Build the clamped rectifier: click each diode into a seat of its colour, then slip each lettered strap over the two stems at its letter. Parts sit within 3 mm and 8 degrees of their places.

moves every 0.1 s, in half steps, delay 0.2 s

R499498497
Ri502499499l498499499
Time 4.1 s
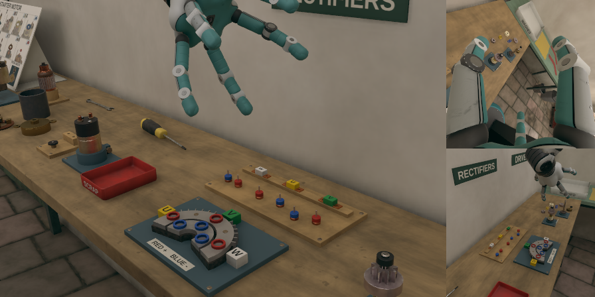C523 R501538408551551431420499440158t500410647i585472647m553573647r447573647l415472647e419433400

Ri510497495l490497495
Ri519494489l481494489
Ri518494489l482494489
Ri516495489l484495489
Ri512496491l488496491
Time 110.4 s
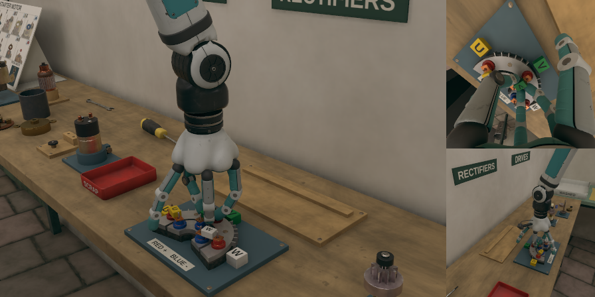C523 R483606434497600501564503423018t500483647i589471645m510514647r490514646l411471645e447452408

Ri516495490l487496492
Ri512496491l488496491
Ri509497493l490497492
R501492498l492497493
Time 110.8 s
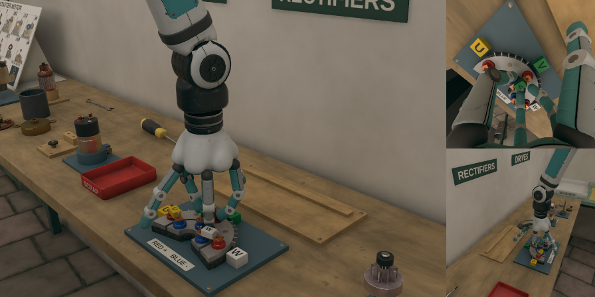C523 R483606434497600501564503423029t500477647i606466635m513518647r487518646l397467637e447452408

R499482497
R499464497i503499497
R499442497502500496500
R499422497506500487500
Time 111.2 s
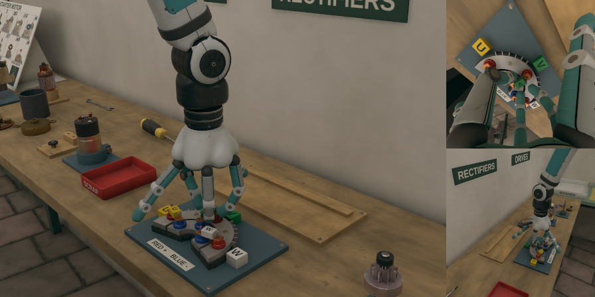C523 R483603434497600501564503423030t500477647i611464631m513518647r487518646l388464630e446451408

R499410497513500478500i503499497
R500406500517500470500
R502408501518500469500
R504420502515500474500
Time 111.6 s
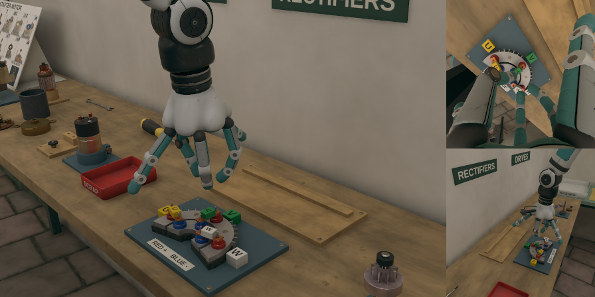C523 R484586434510599508564500423030t500477647i611464631m513518647r487518646l388463629e434440401

R504436500512500481500
R504456500506500487500
R504474500503500495500
R503488499501500498500
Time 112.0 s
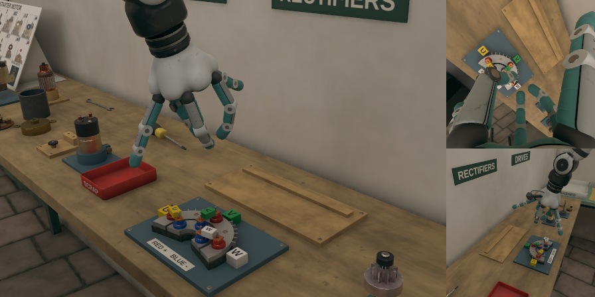C523 R485570435527595518564496423030t500477647i612464630m513518647r487518646l388463629e418430391

R501496498
hold
hold
hold
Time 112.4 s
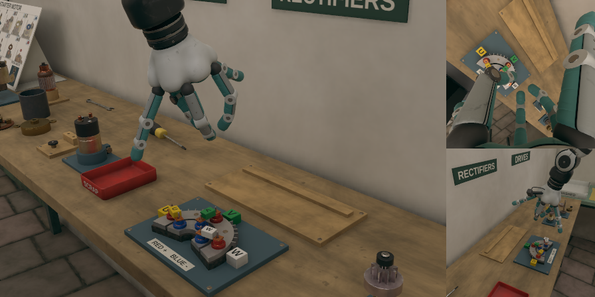C523 R486568435529594518564496423030t500477647i612464630m513518647r487518646l388463629e415429389

hold
hold
hold
hold
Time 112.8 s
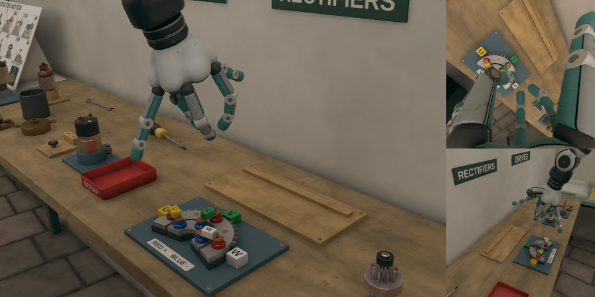C523 R486568435529594518564496423030t500477647i612464630m513518647r487518646l388463629e415429389

hold
hold
hold
hold
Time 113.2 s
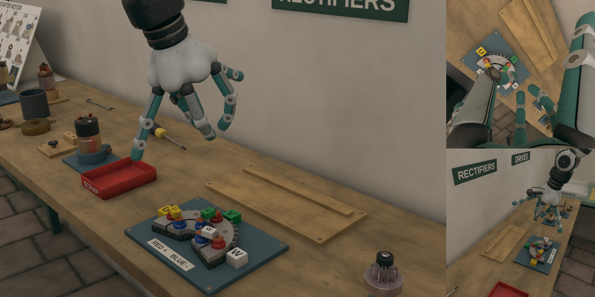C523 R486568435529594518564496423030t500477647i612464630m513518647r487518646l388463629e415429389

done
